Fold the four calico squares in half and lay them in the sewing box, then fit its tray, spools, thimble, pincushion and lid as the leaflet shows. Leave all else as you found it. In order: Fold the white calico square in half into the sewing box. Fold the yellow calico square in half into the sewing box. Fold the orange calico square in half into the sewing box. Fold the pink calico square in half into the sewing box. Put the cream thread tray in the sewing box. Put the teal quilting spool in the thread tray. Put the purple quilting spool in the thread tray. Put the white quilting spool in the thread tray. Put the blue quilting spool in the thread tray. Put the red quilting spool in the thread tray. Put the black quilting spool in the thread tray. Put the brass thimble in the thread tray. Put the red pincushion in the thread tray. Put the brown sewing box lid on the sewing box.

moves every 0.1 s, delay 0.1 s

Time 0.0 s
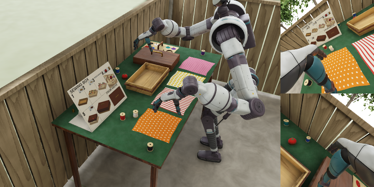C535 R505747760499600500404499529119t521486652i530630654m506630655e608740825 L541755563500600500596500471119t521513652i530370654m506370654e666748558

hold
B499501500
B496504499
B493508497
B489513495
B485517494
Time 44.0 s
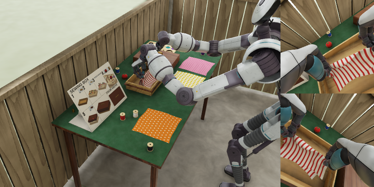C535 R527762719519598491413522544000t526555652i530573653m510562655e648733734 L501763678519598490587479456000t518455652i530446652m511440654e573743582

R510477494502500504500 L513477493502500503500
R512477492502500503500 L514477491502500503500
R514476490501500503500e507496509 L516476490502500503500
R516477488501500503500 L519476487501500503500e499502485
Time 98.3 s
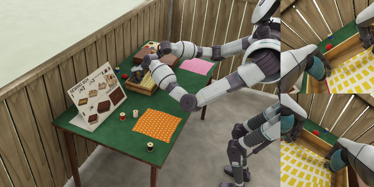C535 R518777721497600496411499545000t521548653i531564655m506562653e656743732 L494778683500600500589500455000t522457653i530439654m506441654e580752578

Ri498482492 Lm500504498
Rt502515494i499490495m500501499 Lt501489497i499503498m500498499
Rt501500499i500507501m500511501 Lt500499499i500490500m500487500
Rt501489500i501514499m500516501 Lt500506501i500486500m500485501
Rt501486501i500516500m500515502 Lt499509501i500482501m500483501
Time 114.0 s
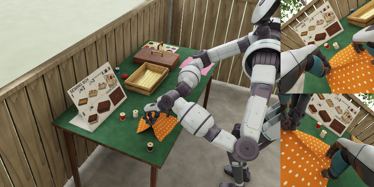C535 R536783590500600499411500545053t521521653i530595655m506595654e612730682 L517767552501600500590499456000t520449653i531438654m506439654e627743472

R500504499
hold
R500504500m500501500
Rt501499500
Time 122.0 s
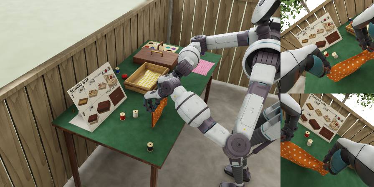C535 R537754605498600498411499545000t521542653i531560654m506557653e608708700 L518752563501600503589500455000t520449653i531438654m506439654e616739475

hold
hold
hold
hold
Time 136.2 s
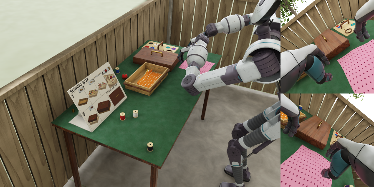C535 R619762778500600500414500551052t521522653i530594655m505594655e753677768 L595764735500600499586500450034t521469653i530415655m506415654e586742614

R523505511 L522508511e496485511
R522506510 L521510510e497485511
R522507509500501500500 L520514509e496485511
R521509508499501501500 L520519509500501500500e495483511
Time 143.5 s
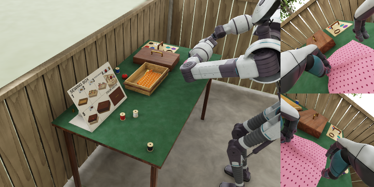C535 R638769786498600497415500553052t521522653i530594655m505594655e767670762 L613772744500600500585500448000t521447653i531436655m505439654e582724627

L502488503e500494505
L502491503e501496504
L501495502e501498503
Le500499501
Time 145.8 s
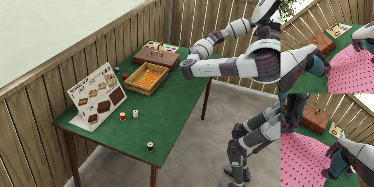C535 R636780784499600499416499554052t521522653i530594655m505594655e762675765 L614767745500600500585500448000t521447653i531436655m505439654e582720630

R500507500500500499500
R500506500
R500504500
R501504500
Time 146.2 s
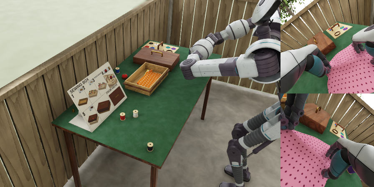C535 R635783784499600499416500554052t521522653i530594655m505594654e760676765 L614767745500600500585500448000t521447653i531436655m505439654e582720630

hold
hold
R500504500
Rm501501500
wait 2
Rt501501500
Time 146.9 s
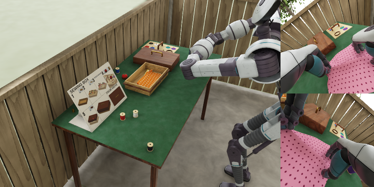C535 R635783784499600500416499554052t521521653i530594655m506594654e760676765 L614767745500600500585500448000t521447653i531436655m505439654e582720630

Ri499501500
hold
Rm499501501
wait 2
R501504500500500500500
Ri500502500m500502501
hold
R501504500500500500500i501500500
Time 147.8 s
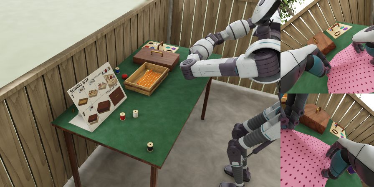C535 R635783784499600500416499554052t521522653i529595655m506594654e760676765 L614767745500600500585500448000t521447653i531436655m505439654e582720629

hold
Rt500503500i500497500m500498500
Rt500505500i500495500m500495500
Ri500495500
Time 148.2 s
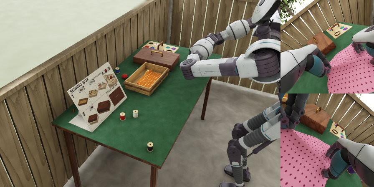C535 R636783783499600500416499554051t522522653i530594655m506594655e761675765 L614767745500600500585500448000t521447653i531436655m505439654e582720630

Ri500495500m500495500
Rt500505500i500495500m500495500
Ri500495500m500495500
R500503501t500506500i500495500m500495500
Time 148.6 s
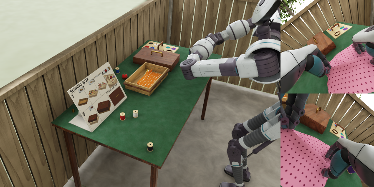C535 R636783783499600500416499554044t522523653i530588655m506589655e761675765 L614767745500600500585500448000t521447653i531436655m505439654e582720630

Rt500501500i500495500m500495500
Ri500495500m500495500
R500504500i500494500m500495500
R500504500i500494500m500495500
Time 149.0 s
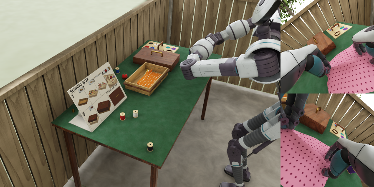C535 R636783784499600500416499554037t522524654i530581655m506583655e761675765 L614767745500600500585500448000t521447653i531436655m505439654e582720630

Ri500494500m500495500
Ri500493500m500495500
Ri500492500m500495500
Ri500491499m500495500
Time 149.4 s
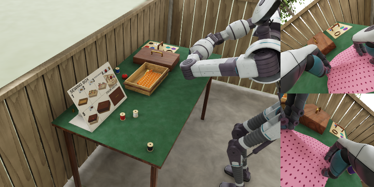C535 R635783784498600500416498554032t521524654i530577656m506577655e760675765 L614767745500600500585500448000t521447653i531436655m505439654e582720630

R502504499i500490499m500495500
Ri500490499m500495500
Ri500491499m500495500
Ri500491498m500494500
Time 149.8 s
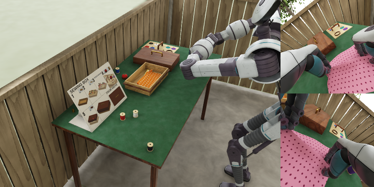C535 R635783784498600500416498554025t522525654i530569656m506570655e761675765 L614767745500600500585500448000t521447653i531436655m505439654e582720630

Rm500494500
Rm500494500
Rt500507499i500498499m500499499
Rt500516498i499493498m500498499
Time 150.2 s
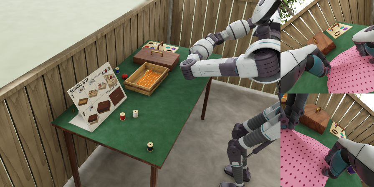C535 R635783784499600500416499554016t522525653i530560654m506563655e761675765 L614767745500600500585500448000t521447653i531436655m505439654e582720630

R500504500t501524495i499490495m500495497
Rt502524494i499489495m501493497
Rt502518495m501494498
hold
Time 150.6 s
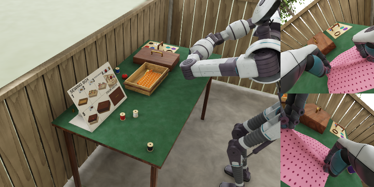C535 R636784784499600500416499554000t522538652i529556652m506558652e760676765 L614767745500600500585500448000t521447653i531436655m505439654e582720630

hold
R500503500t502518495m500497499
hold
hold
Rt502518495
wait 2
R500499501 L500499500
R500494501 L499498500500499499500
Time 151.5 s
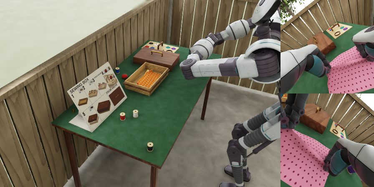C535 R636784783499600500416499554000t522539652i529557653m507556652e760676765 L614767745500600500585500448000t521447653i531436655m505439654e582720630

R499485501499499501500 L499494500e498493501
R498476501498499501500 L499491498500499500500e495486502
R497470501498499500500 L498488496e491480502
R495467500499498500500 L497487494500498500500e491483500
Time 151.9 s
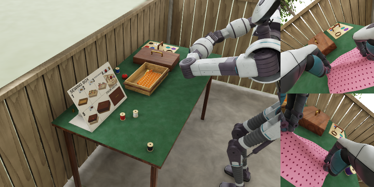C535 R635777784498600499415499553000t522540652i529557653m507556652e763673764 L613764745500600500586500449000t521447653i531436655m505439654e580717630

R491464497499497500500 L493482493500497499500e488480498
R488463494499496500500 L490480491501497499500e485475495
R484465491500496500500 L486481488501497499500e484479490
R482470488500496500500 L484482485501497499500e486488486
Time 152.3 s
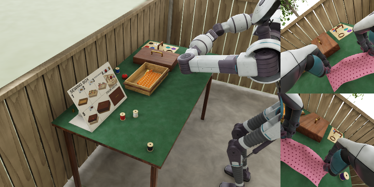C535 R632762783498600497413500549000t522540652i529557653m507556652e765671763 L611757742501600501588500452000t521447653i531436655m505439654e575708629

R482481485499497500500 L484488483501497499500e487495484
R482490485500498500500 L484493483
R481495483 L484498481
R480497480 L483498478
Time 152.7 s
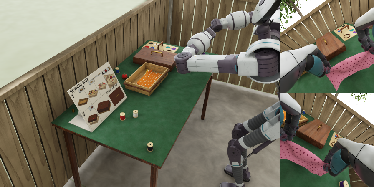C535 R624753777498600497411500545000t522540652i529557653m507556652e761672765 L604752735502600503589500455000t521447653i531436655m505439654e569705622

R480498476 L481499475e485498474
R479498473 L480499472e484497471
R478498472 L479498470e484498468
R478498470 L479499470e485499467
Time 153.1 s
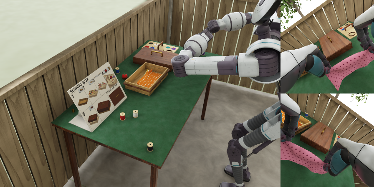C535 R616752767498600497411499545000t522540652i529557653m507556652e754676768 L596751724502600503589500455000t521447653i531436655m505439654e562705610

R477498469 L479499469e486498466
R477499468 L478499468e487498464
R477500468 L478499468e488498463
R477500467 L478500468e489498462
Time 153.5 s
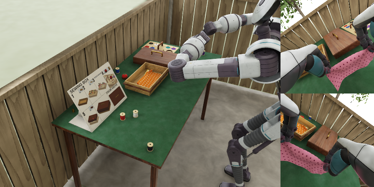C535 R606751753498600497411499545000t522540652i529557653m507556652e742681771 L587750711501600503589500455000t521447653i531436655m505439654e556704595

R477500468 L478500468e491498462
R477499469 L478500469e492497462
R478500469 L479500469e493496462
R479500470 L480500469e495497463
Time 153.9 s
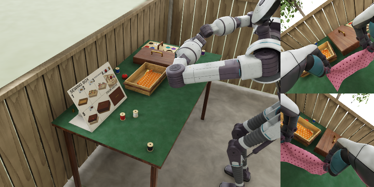C535 R596751739498600497411499545000t522540652i529557653m507556652e728687773 L577750697502600503589500455000t521447653i531436655m505439654e552703578

R479500469 L480500469e496496462
R479500467 L480500467
R479501466e461511498 L479501466e501505459
R479501466e462510497 L479501466
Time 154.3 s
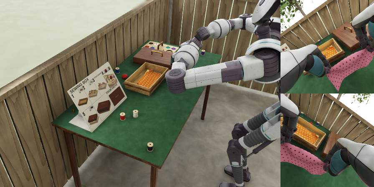C535 R587751726498600497411500545000t522540652i529557653m507556652e713693773 L569750683502600503589500455000t521447653i531436655m505439654e550702561

R479501467e462511495 L479501467
R479500468e461511493 L479499468
R479501471e462510492 L479501471
R479501474e465509491 L479501474
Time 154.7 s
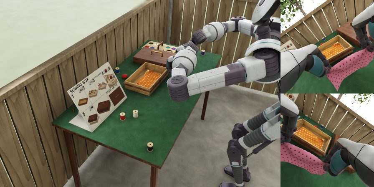C535 R578751711498600497411500545000t522540652i529557653m507556652e696697771 L560750669502600503589500455000t521447653i531436655m505439654e551701543

R478501478e468508491 L478501478
R478502483e471506491 L477501482
R478504489 L477503489
R477504495 L477504495
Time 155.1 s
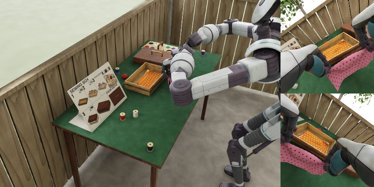C535 R569752701498600497411500545000t522540652i529557653m507556652e682701767 L550751659502600503589499455000t521447653i531436655m505439654e553699531

R482504499 L482505499
R488503501 L488504500
R494501501 L495501500
L499500500
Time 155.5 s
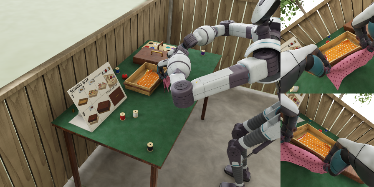C535 R561753700499600497411500545000t522540652i529557653m507556652e675702764 L542753658502600503589499455000t521447653i531436655m505439654e554699528

hold
hold
hold
hold
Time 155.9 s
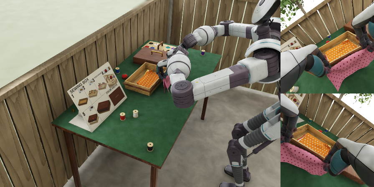C535 R560753700498600497411500545000t522540652i529557653m507556652e675703764 L542753657502600503589499455000t521447653i531436655m505439654e554699528

hold
hold
hold
hold
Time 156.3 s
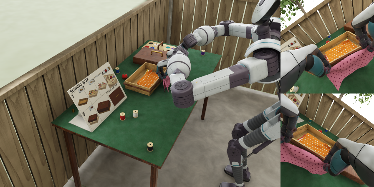C535 R560753700498600497411500545000t522540652i529557653m507556652e675703764 L542753657502600503589499455000t521447653i531436655m505439654e554699528

hold
hold
hold
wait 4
R498501501 L498501501
